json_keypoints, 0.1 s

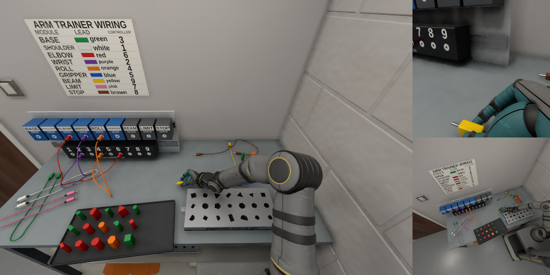R 479 269 23, -11 72 -69, 99 15 0, 3, tips 14 29 104, 13 50 106, 6 38 54. Base. Camera 25 158 666, 77 -1 -63, -1 -100 0
{"arm": {"points": [492.2, 183.2, 105.4, 468.2, 267.4, 22.6, 490.5, 270.8, 22.6], "thumb": [14.1, 28.7, 104.3], "index": [13.1, 50.1, 105.5], "middle": [5.8, 37.6, 53.8]}, "base": [0.0, 0.0, 0.000]}

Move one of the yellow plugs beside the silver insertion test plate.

{"arm": {"points": [493.2, 182.8, 93.4, 470.5, 267.3, 10.7, 490.2, 270.3, 10.7], "thumb": [15.0, 35.0, 102.5], "index": [14.1, 43.8, 103.6], "middle": [5.8, 37.9, 53.2]}, "base": [0.0, -0.1, 0.000]}
